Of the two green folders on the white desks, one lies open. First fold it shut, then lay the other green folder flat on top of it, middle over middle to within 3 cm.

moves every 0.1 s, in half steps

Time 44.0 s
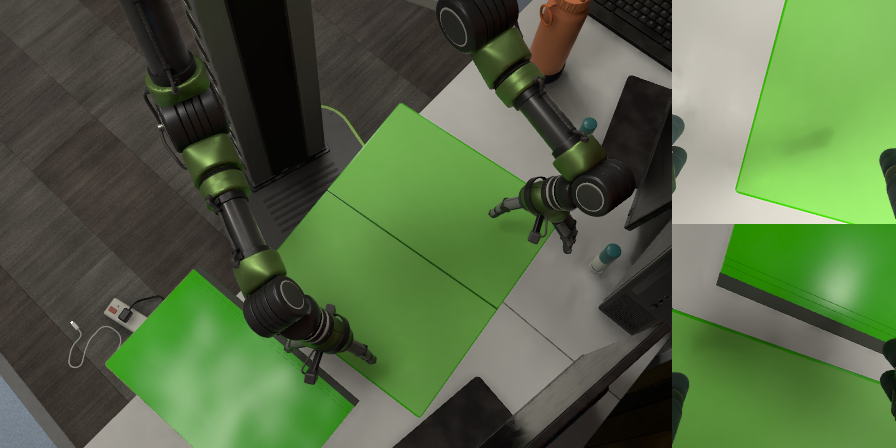C570 R483824312502600496402503519126t500425646i512574647m488574647e427760395 L576824371502600494409504542126t500575645i512426647m488426647e541746435

R499498502t500501500i500499500m500499500 L499498502
R502500514498496501500t500509500i500491500m500491500 L503496503498500499500
R507500531494488502500t500512500i500488500m500488500 L509492504493498496500
R514502556488476503500t500511499i500489499m500489499 L518484505485498490500
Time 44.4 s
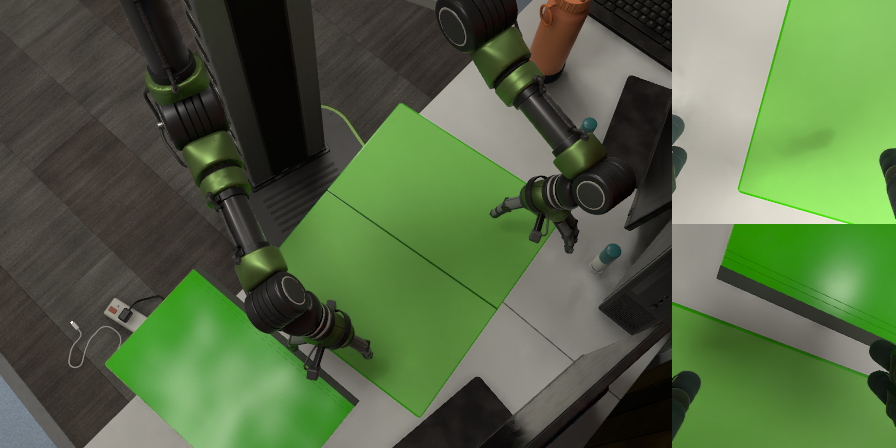C570 R483824314502600495401503516111t500435646i512563647m488563647e426760397 L577823371503600492409506542126t500575645i512426647m488426647e541746435

R519504582483466505500t500510499i500490499m500490499 L529474508477496486500
R524506599479460506500t500511500i500489500m500489500 L535464513472494481500
R524506607477456507500t500512500i500488500m500488500 L538454518467494480500
R525504609477454507500t500512500i500488500m500488500 L536444523467494478500
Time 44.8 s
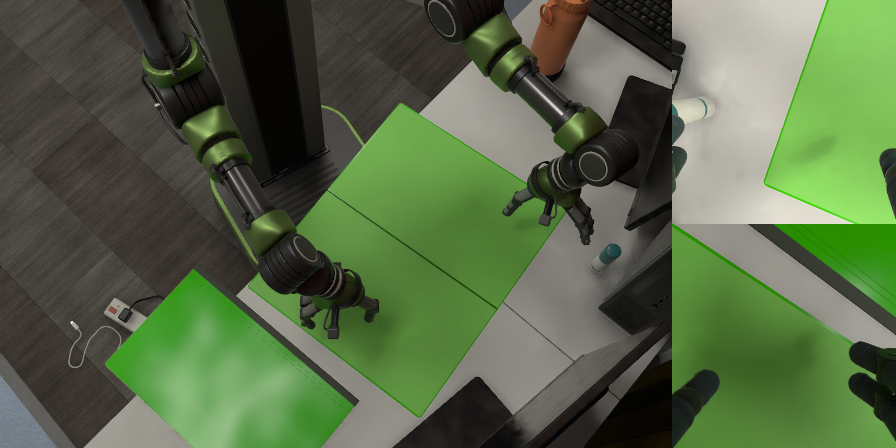C570 R487825329501599483400500494084t500449645i512550647m488550647e423763408 L583817372513596477410521537126t500575645i512426647m488426647e537752444

R525506609477452507500t500512500i500488500m500488500 L535438529466494476500
R524506607479452506500t500512500i500488500m500488500 L530430533468494474500
R523506608479452506500t500512500i500489500m500489500 L526424538470494473500
R520504607479452506500t500509499 L520416542470494473500
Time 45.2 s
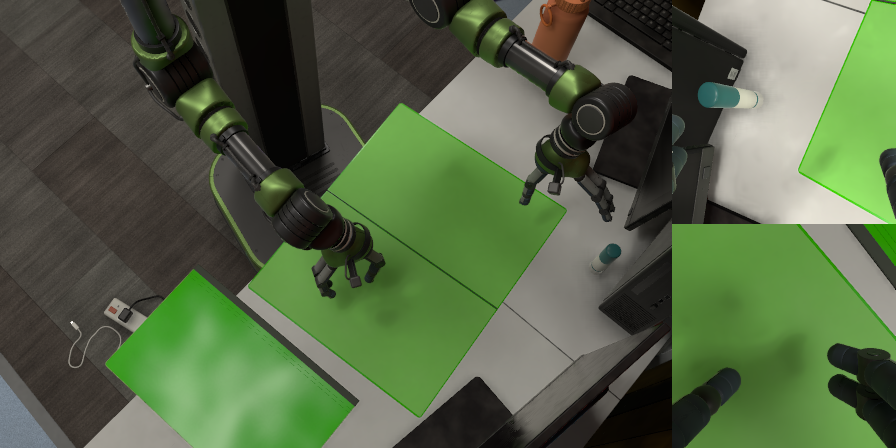C570 R491826346503596472406493468055t500463645i512536647m488536647e416764419 L589806377527588461413540529126t500575645i512426647m488426647e531758455

R521504609478452504500t500503500i500497500m500497500 L514408548470494473500
R520504607480452504500t500508499i500493499m500493499 L509402552469496471500
R520506607480452504500t500518496i500485497m500485497 L503396555471496471500
R519506605480452504500t500499500i500500501m500500501 L496392559473496470500
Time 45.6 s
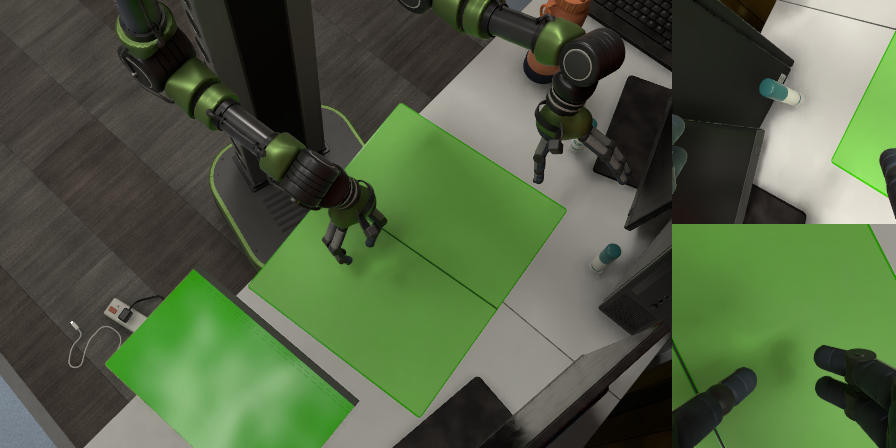C570 R495827363510592462418486445032t500476643i512526645m488526645e408764426 L591790385541575448420557518126t500575645i512426647m488426647e522762466

R519504605480452504500i500505501m500505501 L491390563473494470500
R517504603480452504500t500490502 L485388563475494470500
R517504603480452504500 L480388562475494472500
R515504604480452504500 L479400556480496474500
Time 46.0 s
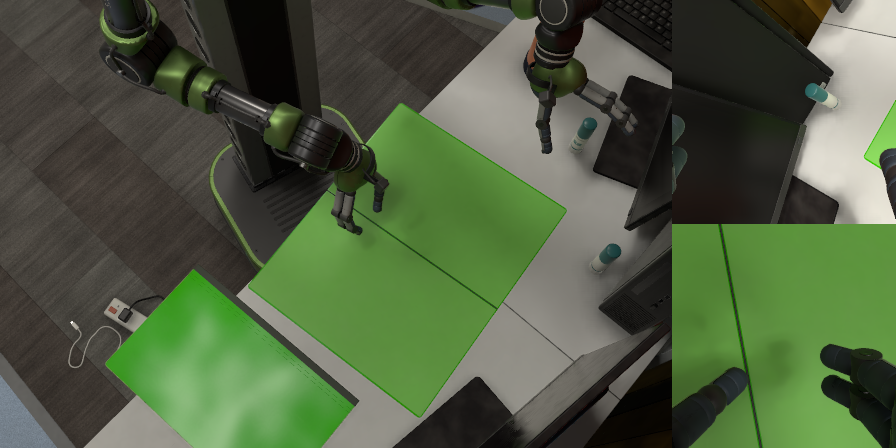C570 R498827380518587455435476427049t500466645i512533647m488533647e400763428 L589772395554559440430571507126t500575645i512426647m488426647e513764476

R517504603480452502500 L481416549484496480500
R515504604480452502500 L487442533490498486500
R516504601482450501500 L493466519493498491500
R515504602482450501500
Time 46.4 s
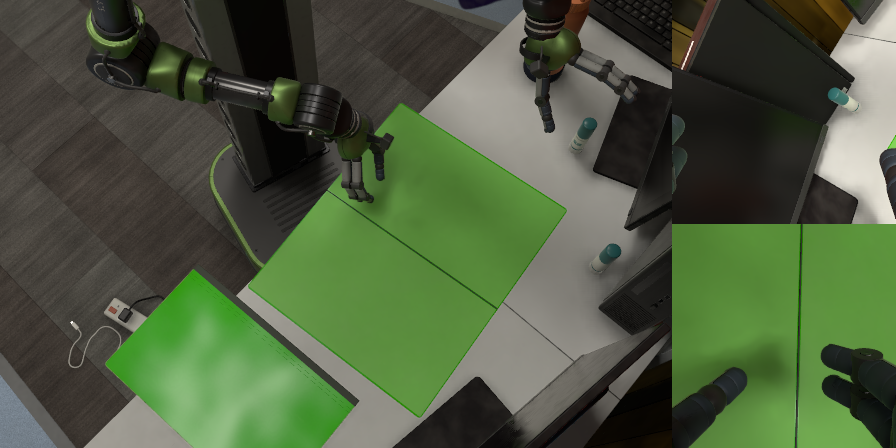C570 R501828396530582452457466416050t500466645i512533647m488533647e394762426 L587763400559551438435576502126t500575645i512426647m488426647e508764480

R515504602482452501500
R515504602480452502500
R515504602480452502500
R513504602482450501500
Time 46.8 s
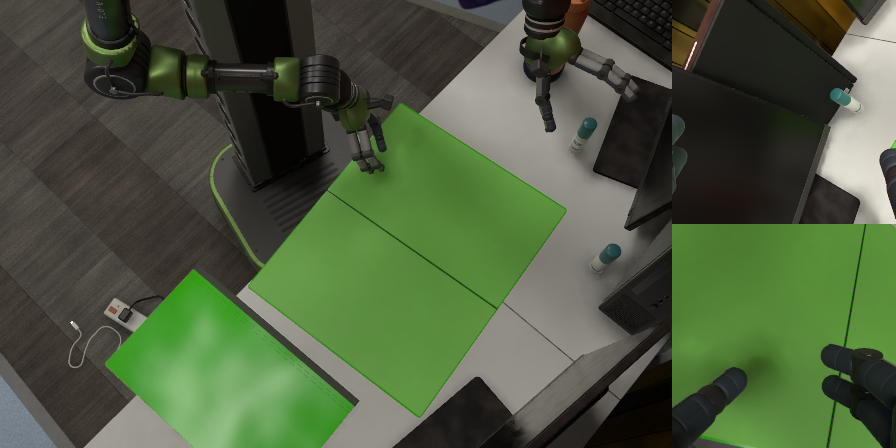C570 R504829412542577452481456412050t500466645i512533647m488533647e392762421 L587762400559551438436577501126t500575645i512426647m488426647e507764480

R513502602482450501500
R512502601481450499500
R512502601481452499500
R512504599481452499500
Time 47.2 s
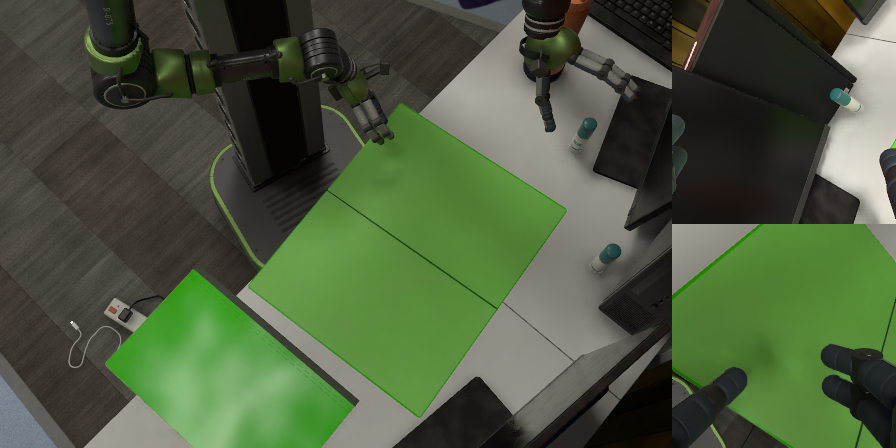C570 R507829429555572457505446416050t500466645i512533647m488533647e395762417 L587762400559551438436577501126t500575645i512426647m488426647e507764481

R511504597481454499500
R510504585483460499500
R509502568487468499500
R505500546492478500500
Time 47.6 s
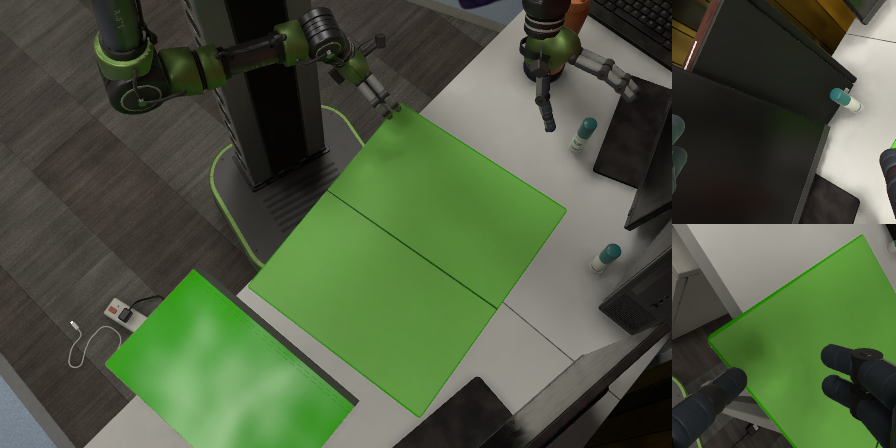C570 R509829442564568464522439424050t500466645i512533647m488533647e399763415 L587763400559551438436576501126t500575645i512426647m488426647e507764481

hold
R499500511498494501500
hold
hold
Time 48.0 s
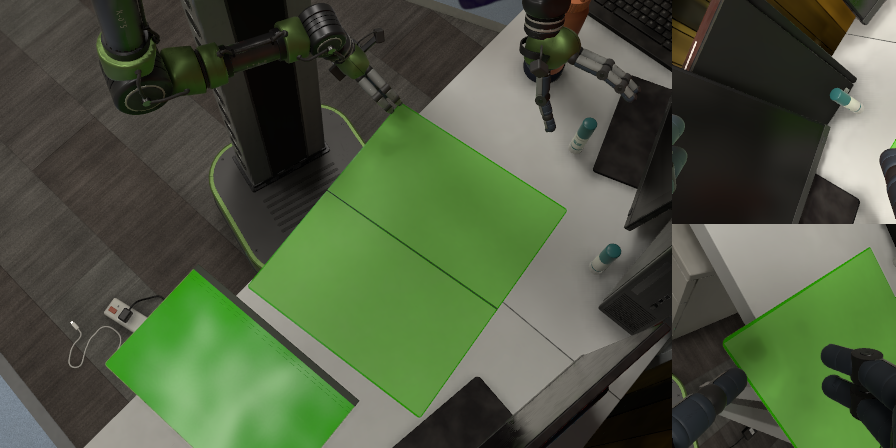C570 R509830444565568465525438426050t500466645i512533647m488533647e401763415 L587762400559551438436576501126t500575645i512426647m488426647e507764480

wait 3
R499498502 L497498503
L495498504
hold
hold
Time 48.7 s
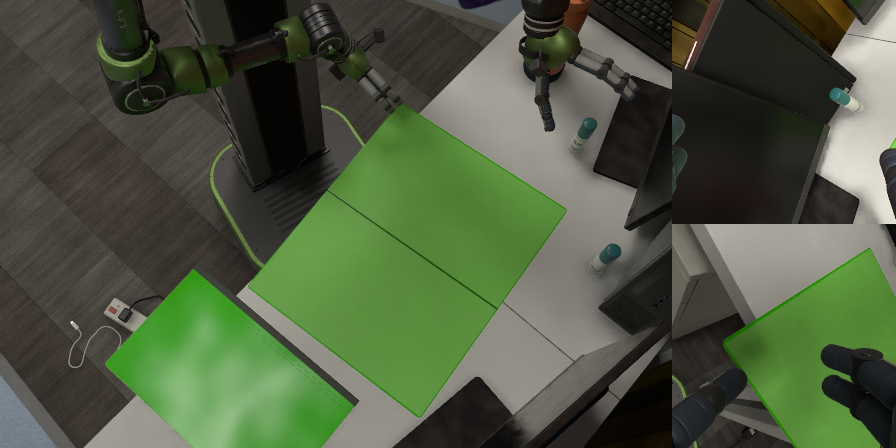C570 R509829444565568465525438426050t500466645i512533647m488533647e401763415 L587762400559551438436577501126t500575645i512426647m488426647e507764481

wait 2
R498504501 L498504501
R498518501e498518501 L498518501e500518500
R498538501e500536500 L498536501e500536500
R498554501e500550500 L498554501e498550501
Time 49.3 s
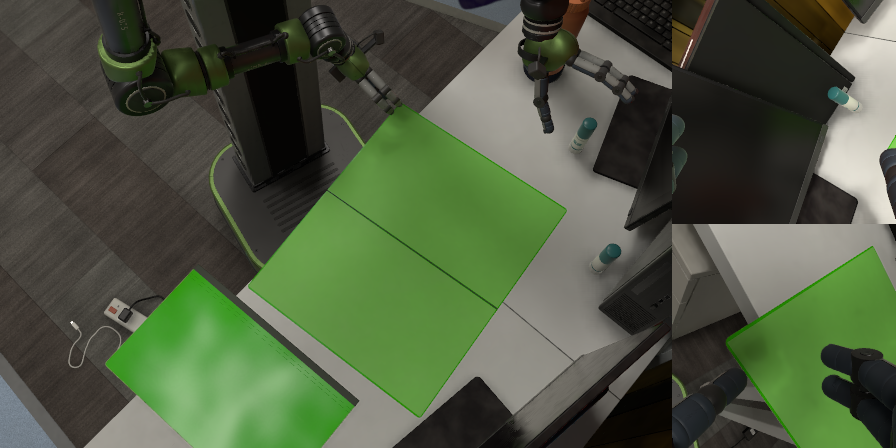C570 R509832444565568465525438426050t500466645i512533647m488533647e401765415 L587765400559551438436577501126t500575645i512426647m488426647e507766481

R498562501e500554500 L498562501e497554503
R498560501e500554500 L498560501e499554502
R498552501e500554500 L499552502e500554500
R498538501e498550499 L499536502e507552494
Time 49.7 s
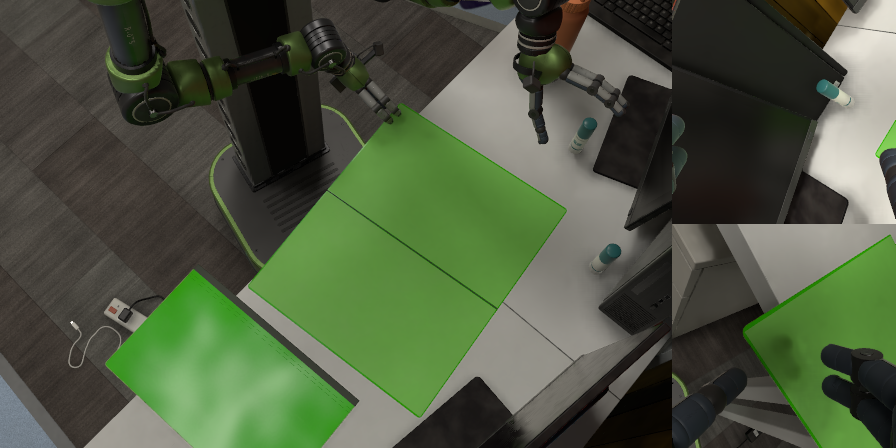C570 R509842444565568465525438426050t500466645i512533647m488533647e401774415 L587775400559551438436576501126t500575645i512426647m488426647e506775481

hold
hold
hold
hold
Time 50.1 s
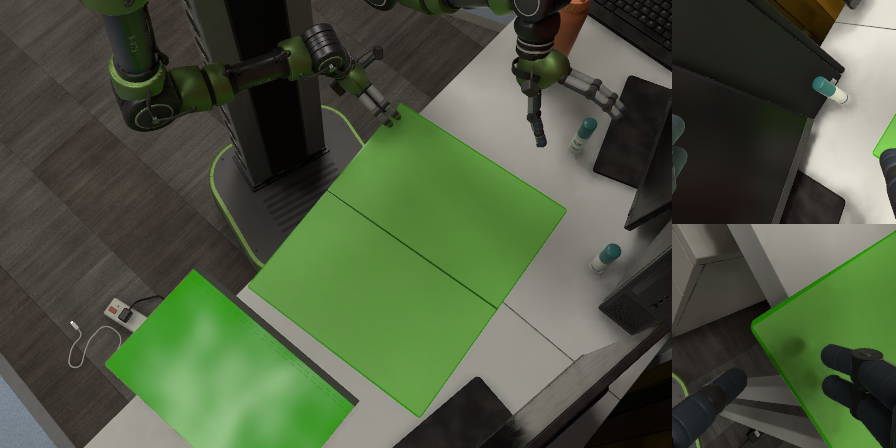C570 R509844444565568465525438426050t500466645i512533647m488533647e400778415 L587777400559551438436576501126t500575645i512426647m488426647e507779481

R514506490500502500500
R531510479500504500500
R543512469
R545508466501504502500
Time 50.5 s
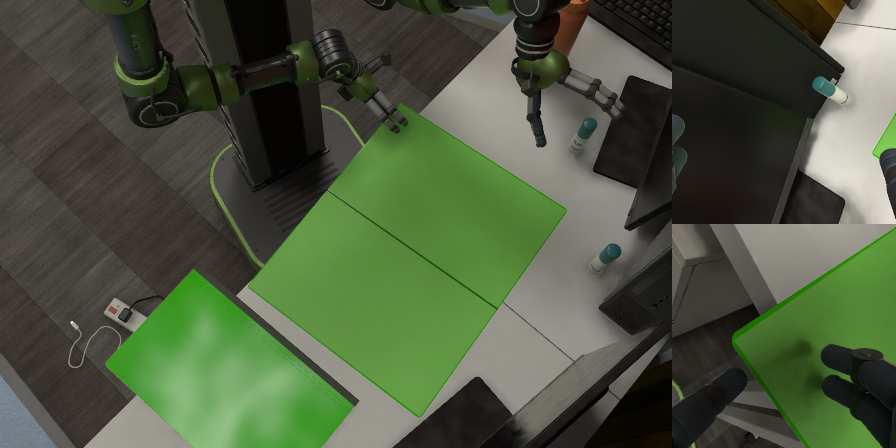C570 R514846441564568464524438425050t500466645i512533647m488533647e403778417 L587777400559551438436577501126t500575645i512426647m488426647e507779481

R534486474506504500500
R520462484514506498500
R505438490524512495500
R493424490531516493500
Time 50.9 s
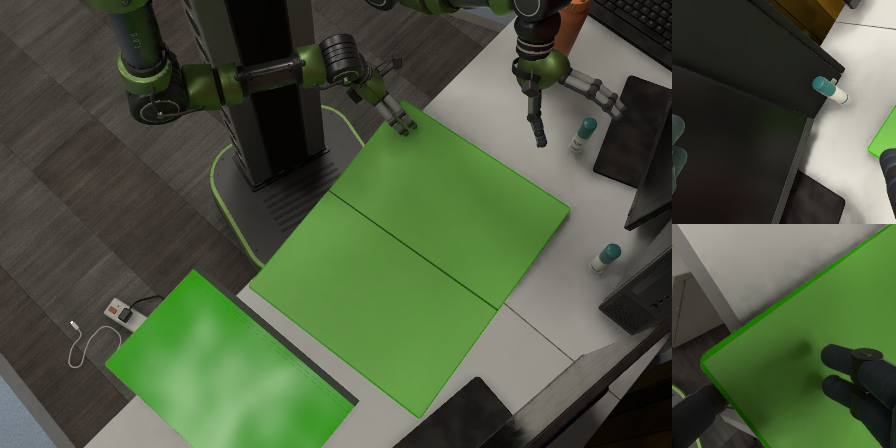C570 R517840438563570468520444419050t500466645i512533647m488533647e404779418 L587777400559551438436576501126t500575645i512426647m488426647e507779481

R485410484536520494500
R479402477540522493500
R475398472542522494500
R471400465542522494500
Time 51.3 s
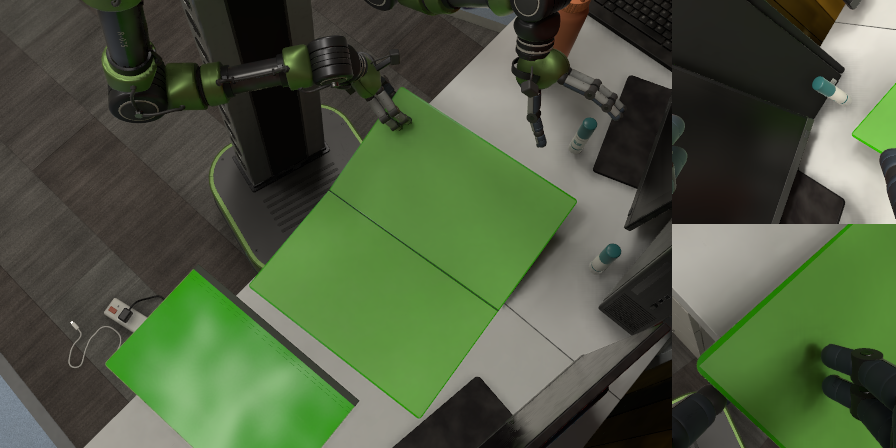C570 R514825434562575476508464407050t500466645i512533647m488533647e397778418 L587777400559551438436577501126t500575645i512426647m488426647e507779481

R466406460543524496500
R462410455543524498500
R457416450543524498500
R454422447542524501500
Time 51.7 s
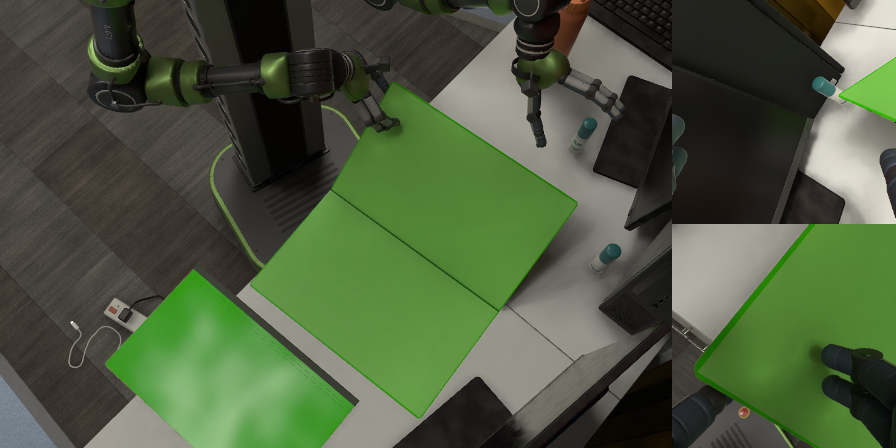C570 R508810426561579487495487401050t500466645i512533647m488533647e389776422 L587777400559551438436577501126t500575645i512426647m488426647e507779481

R451430443542524501500
R449436440542526502500
R447444438540526503500
R446450434540526503500
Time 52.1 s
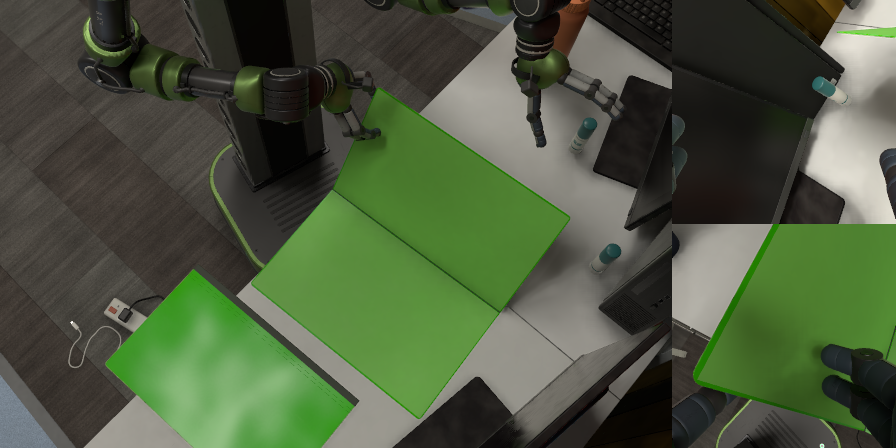C570 R500800417558581498481511402050t500466645i512533647m488533647e386774432 L587777400559551438436577501126t500575645i512426647m488426647e507779481

R443456433538528504500
R443462431539528506500
R440470430539530506500
R442476427538530504500
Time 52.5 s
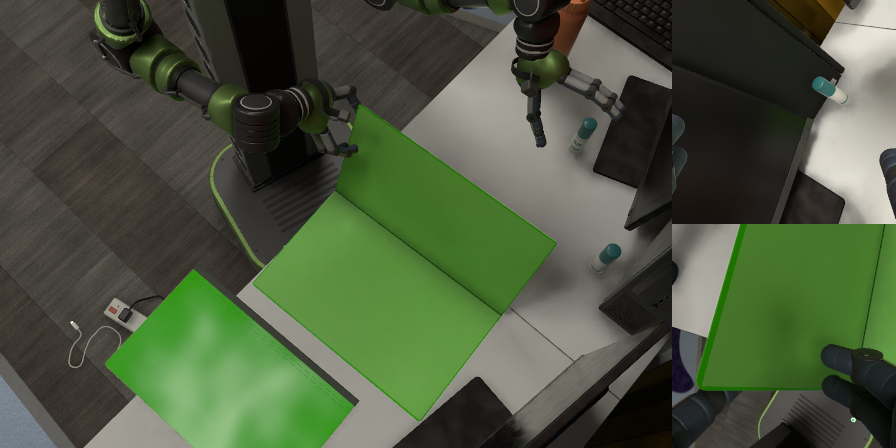C570 R491794406557582507466531411050t500466645i512533647m488533647e390774441 L587777400559551438436577501126t500575645i512426647m488426647e507779481

R443482425536532502500
R446488422536534502500
R448494419534534501500
R450502419534536501500
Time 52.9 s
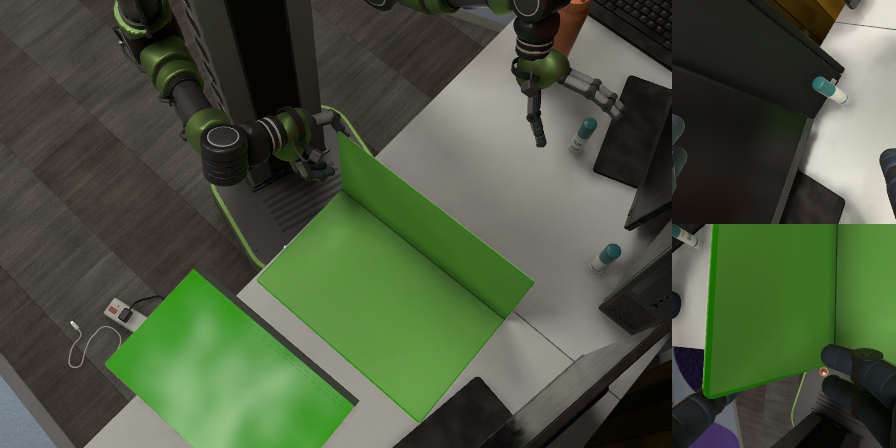C570 R482792393558580513451548427050t500466645i512533647m488533647e400775446 L587777400559551438436577501126t500575645i512426647m488426647e507779481

R450508419533536499500
R450514421533538499500
R452520420532538497500
R453528422530538496500
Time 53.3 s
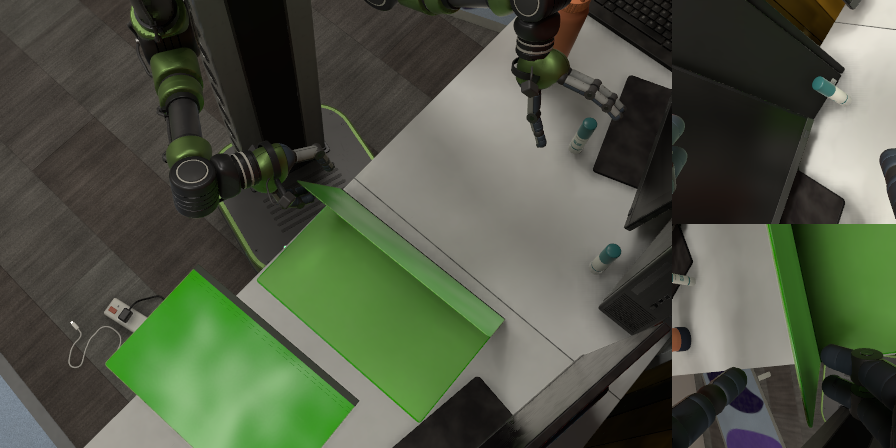C570 R475795380562577516438560449050t500466645i512533647m488533647e408776445 L587777400559551438436576501126t500575645i512426647m488426647e507779481

R451536424528540496500
R452542426526540497500
R452552428527542499500
R452562428525542499500
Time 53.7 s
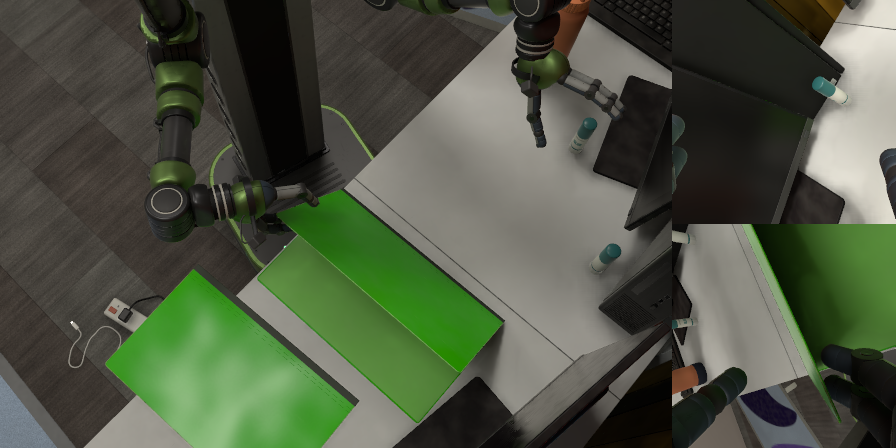C570 R468802367567573513431568474050t500466645i512533647m488533647e413777442 L587777400559551438436576501126t500575645i512426647m488426647e507779481

R456574432523542502500
R457584437520540505500
R464594446517538510500
R470602454514536513500
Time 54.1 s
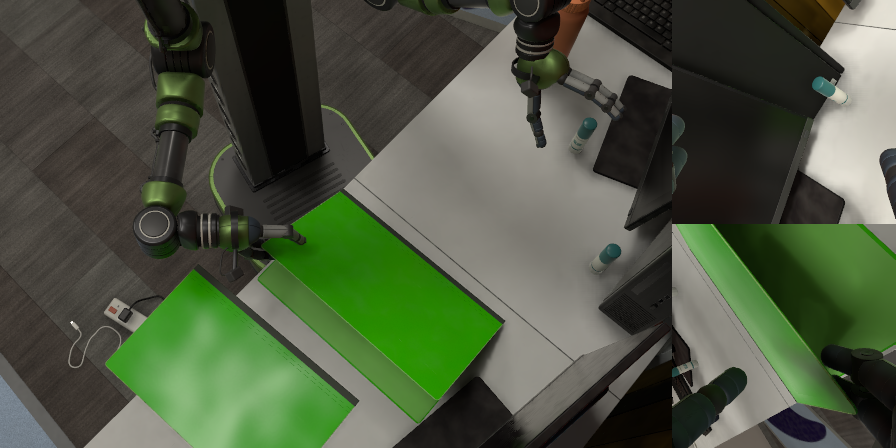C570 R461816357567574507426568498050t500466645i512533647m488533647e415778438 L587777400559551438436576501126t500575645i512426647m488426647e507779481

R478604467513532517500
R485602477510530520500
R492592486509526523500
R494580493507524525500
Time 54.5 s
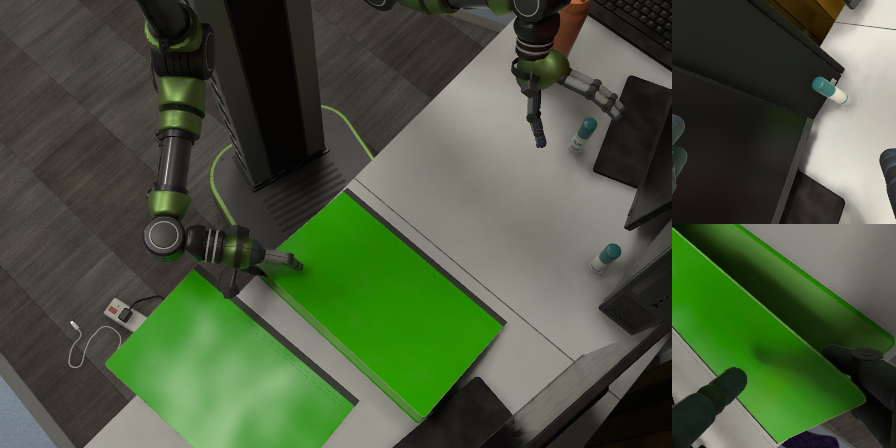C570 R459832352560580502421559515050t500466645i512533647m488533647e415778438 L587777400559551438436577501126t500575645i512426647m488426647e507779481

R477556509505514526500
R457534525505506524500
R440516536501498518500
R436506537502496514500
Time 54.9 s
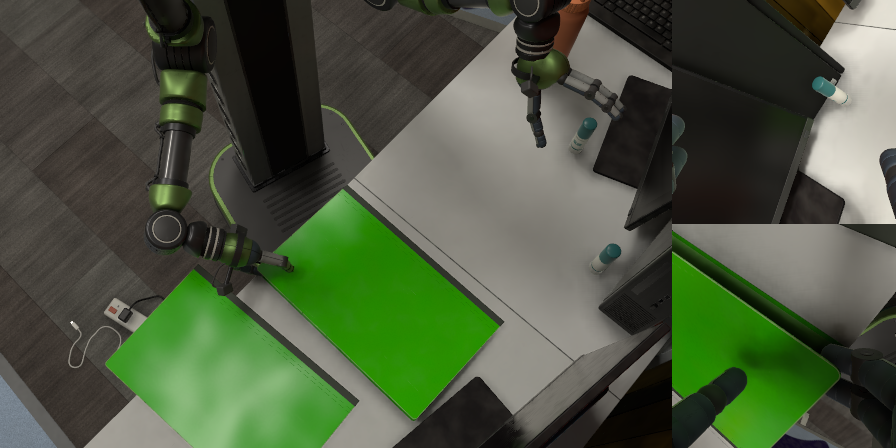C570 R452838356550587501415549519050t500466645i512533647m488533647e416777441 L587777400559551438436577501126t500575645i512426647m488426647e507779481

R452502528500496508500
hold
R490498507
hold
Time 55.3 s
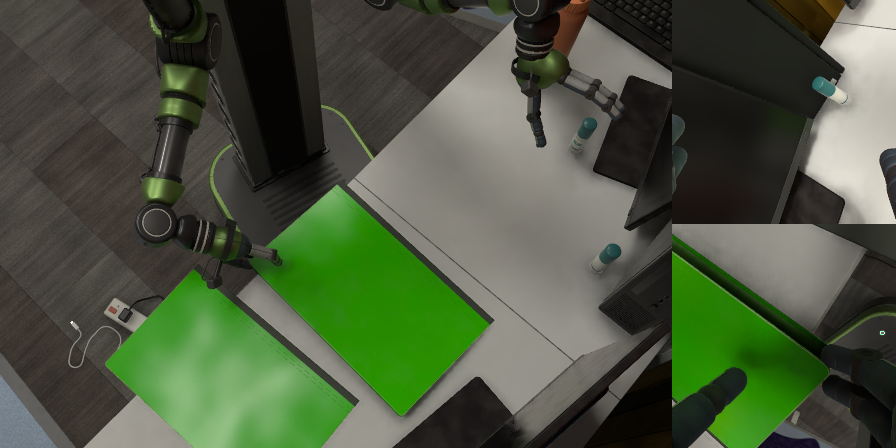C570 R448839358548588502413547518050t500466645i512533647m488533647e418777443 L587777400559551438436577501126t500575645i512426647m488426647e507779481

hold
hold
R497502503497492511500
R495506504494484523500
R490508503490478532500
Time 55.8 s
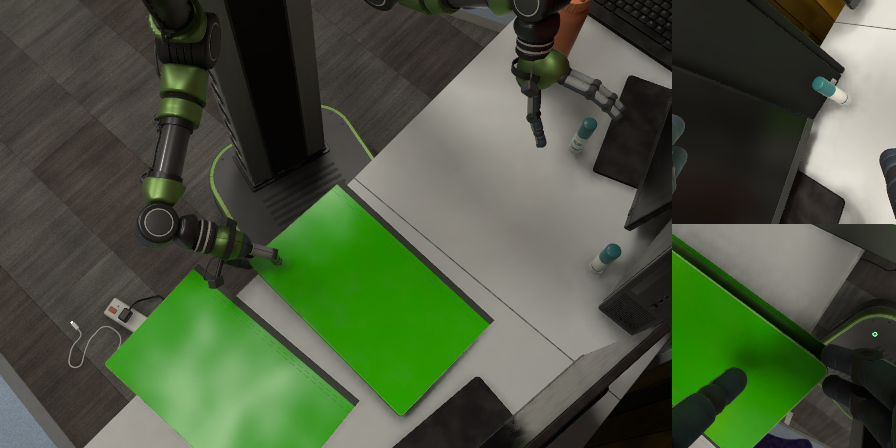C570 R447839359543590503411542514050t500466645i512533647m488533647e417777443 L587777400559551438436577501126t500575645i512426647m488426647e507779481

R484506501491476534500
R474504497493480527500
R469500492497486518500
R466498491
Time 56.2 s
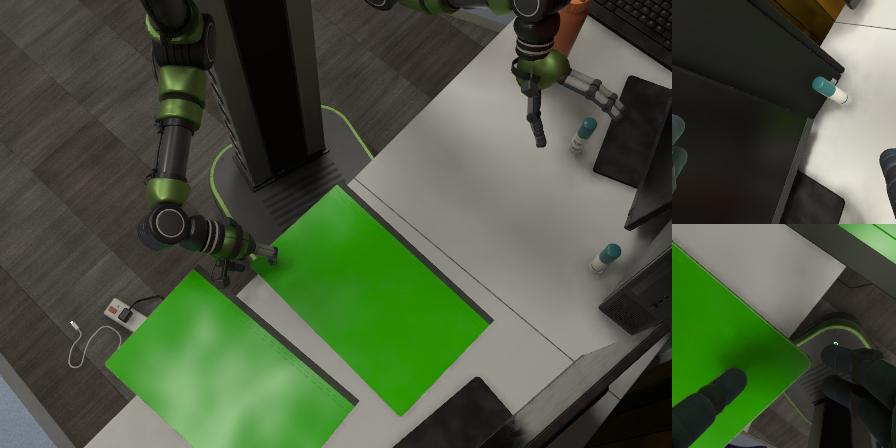C570 R444840358528596503404528502050t500466645i512533647m488533647e416777442 L587777400559551438436577501126t500575645i512426647m488426647e507779481

R469496492
hold
hold
hold
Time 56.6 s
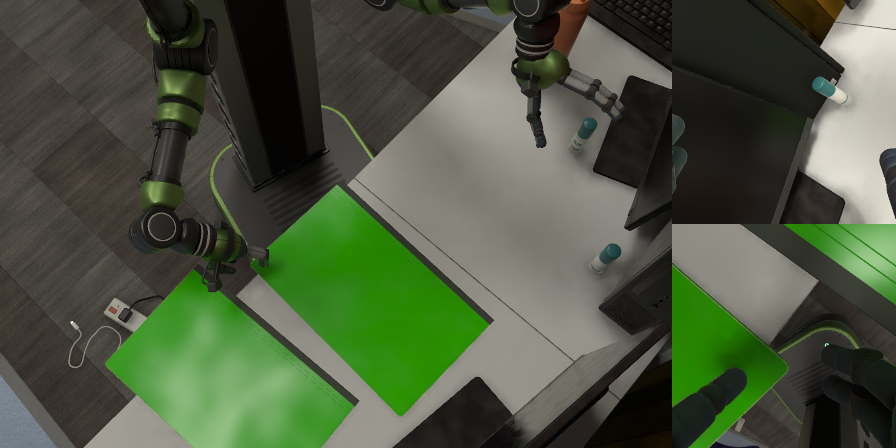C570 R440840357527596503404527501050t500466645i512533647m488533647e416777440 L587777400559551438436577501126t500575645i512426647m488426647e507779481

hold
R498490492491492505500t500504500i500496500m500496500
R498480480479480508500t500511500i500489500m500489500
R495470468465466514500t500508499i500494499m500494499
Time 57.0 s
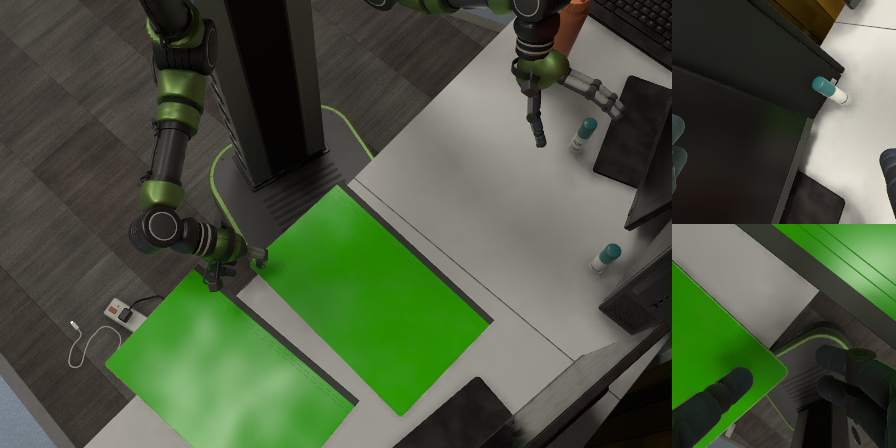C570 R440838355524597499403524493037t500473645i512527647m488527647e416777440 L587777400559551438436577501126t500575645i512426647m488426647e507779481

R493462460455456519500t500502500i500498500m500498500
R486460458448448521500t500502500i500499500m500498500
R478460459445444520500t500514496i500489498m500489498
R469466463443440518500t500502500i500497500m500497500
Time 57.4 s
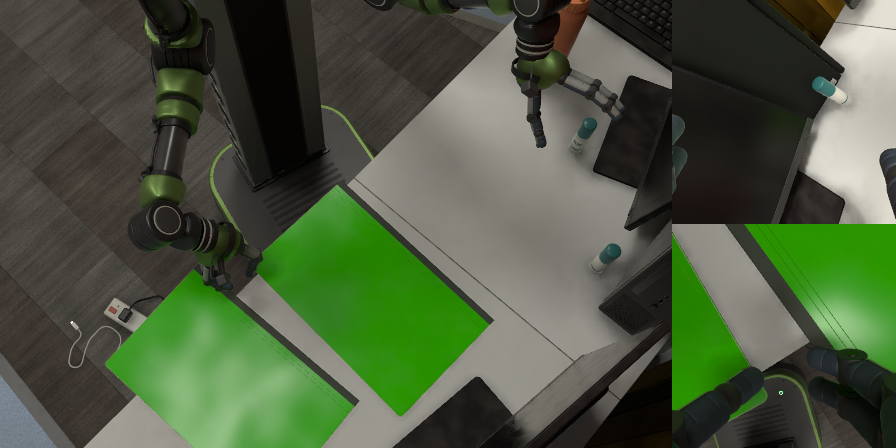C570 R437832347517596477408507461023t500481643i512521646m488521646e415777440 L587777400559551438436577501126t500575645i512426647m488426647e507779481

R460470468442440516500t500506499i500495499m500495499
R453474474444438514500t500495502i500502501m500502501
R448480477444438514500
R443486483444436514500
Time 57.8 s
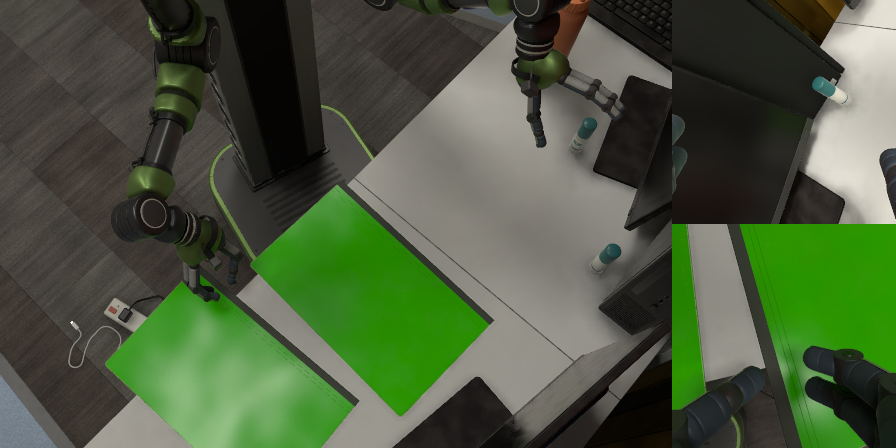C570 R430828342522586454427483434027t500478645i512522646m488522646e417777441 L587777400559551438436577501126t500575645i512426647m488426647e507779481

R438492487446436513500
R433496490445436512500
R428500496445436512500
R427504498445434512500
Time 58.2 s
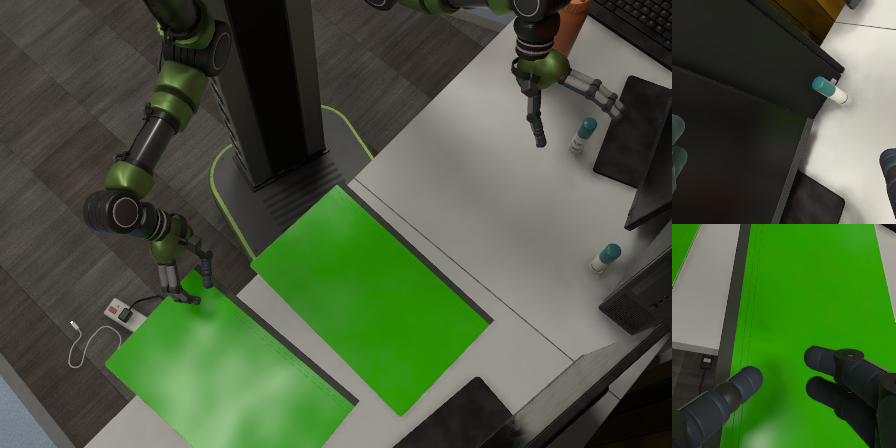C570 R419827340536571439455457422028t500477645i512522646m488522646e421777441 L587777400559551438436576501126t500575645i512426647m488426647e507779481

R425508501447434511500
R423514501449432510500
R424518503449432510500
R424522503451430510500
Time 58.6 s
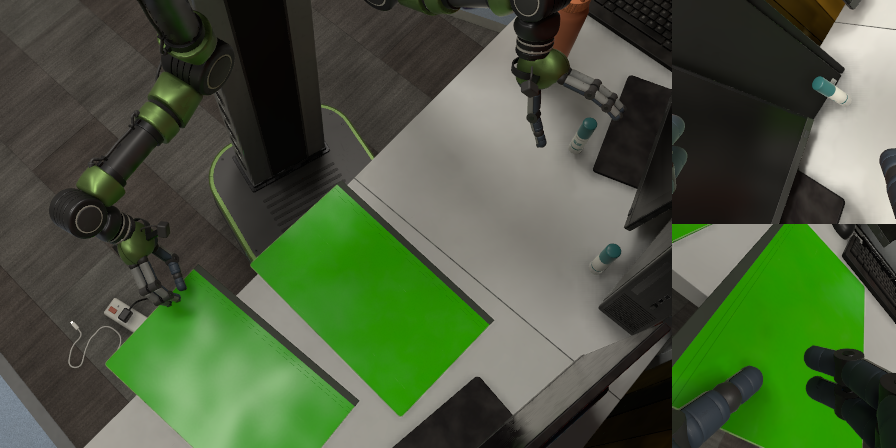C570 R407829339556555438486433427028t500477645i512522646m488522646e422778433 L587777400559551438436576501126t500575645i512426647m488426647e507779481

R426524504451430510500
R430526503455428509500
R435530504457426508500
R440532502459426508500
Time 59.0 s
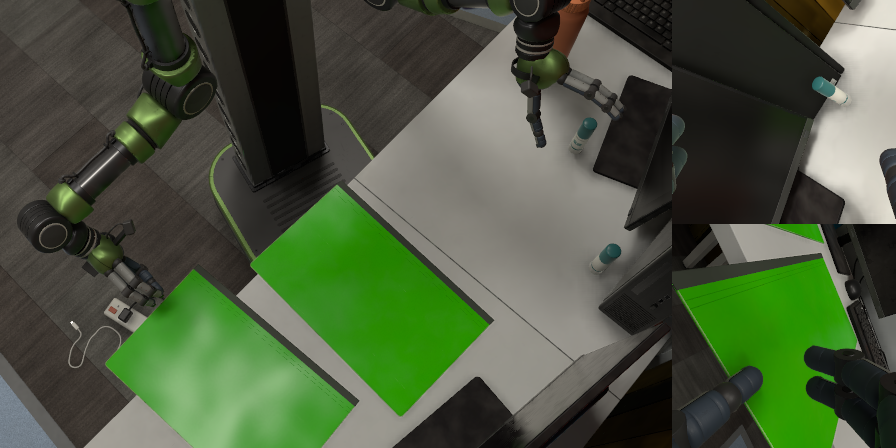C570 R397834340577543453515416448028t500477645i512522646m488522646e415779422 L587777400559551438436577501126t500575645i512426647m488426647e507779481

R446534501460424507500
R453534497464422504500
R461536494467422501500
R469536492470420498500
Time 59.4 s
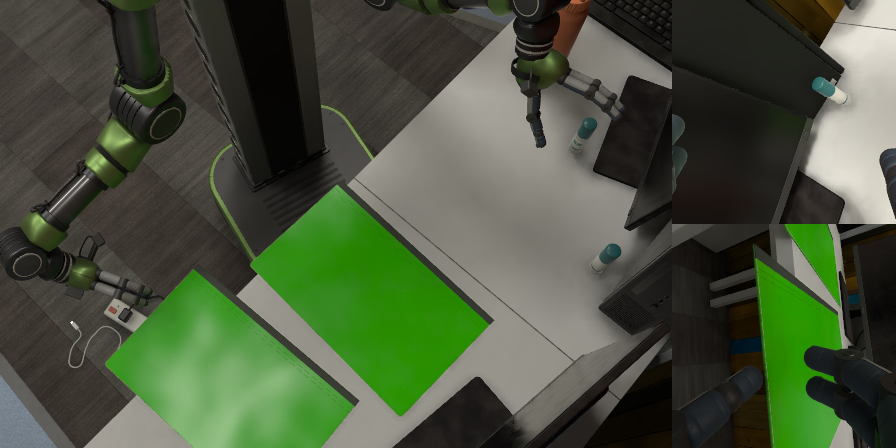C570 R390840340591537481533408476028t500477645i512522646m488522646e403778409 L587777400559551438436577501126t500575645i512426647m488426647e507779481

R478536490474420497500
R485534485478422496500
R494532485481426493500
R499524488488438493500
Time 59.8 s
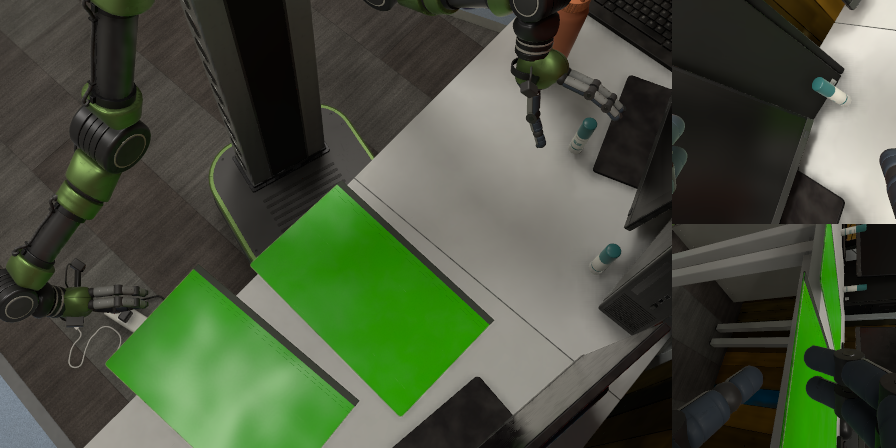C570 R388845338593534517534406503028t500477645i512522646m488522646e390771392 L587777400559551438436577501126t500575645i512426647m488426647e507779481

R502518491492452494500
R503510497495472497500
R502504501498486499500
R503500503
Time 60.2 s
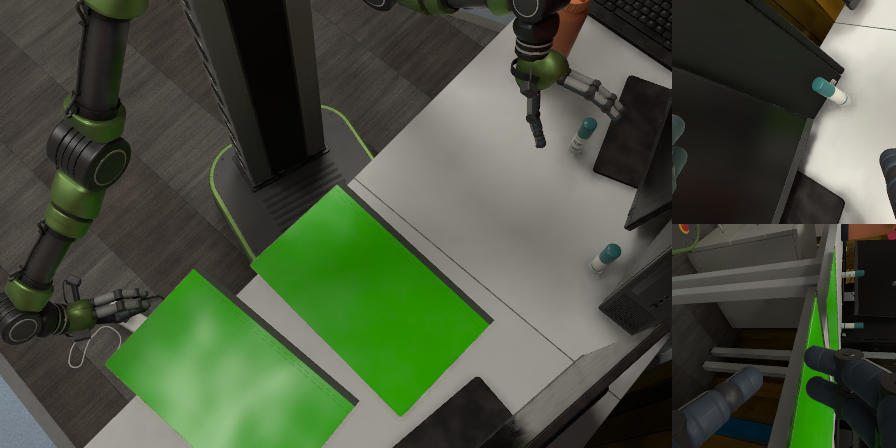C570 R388847337590532531530405510028t500477645i512522646m488522646e385765381 L587777400559551438436577501126t500575645i512426647m488426647e507779481

hold
R501498502
hold
hold
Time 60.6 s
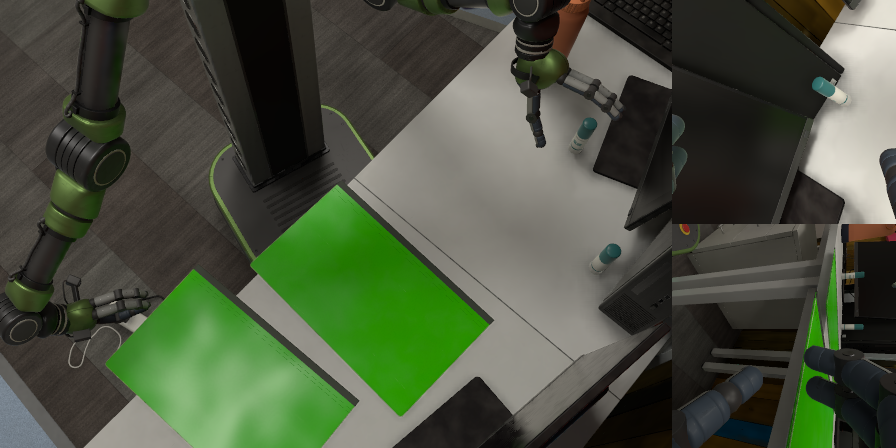C570 R388847337589532531530405510028t500477645i512522646m488522646e385765380 L587777400559551438436577501126t500575645i512426647m488426647e507779481

R512498492
R526498482
R538498474
R542498471t500504500i500496500m500496500
